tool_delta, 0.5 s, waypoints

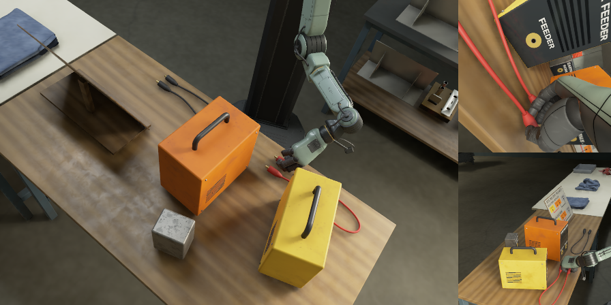R 334 1095 716, -46 85 27, -62 -9 -78, 14, tips 20 44 147, 30 79 150, 8 76 149, -14 51 68. Base. Camera 1118, 10 83 55, 99 -12 0

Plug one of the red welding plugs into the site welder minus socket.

R475507466499500488486t502515495i499491498m500492497r500501499 B500500500
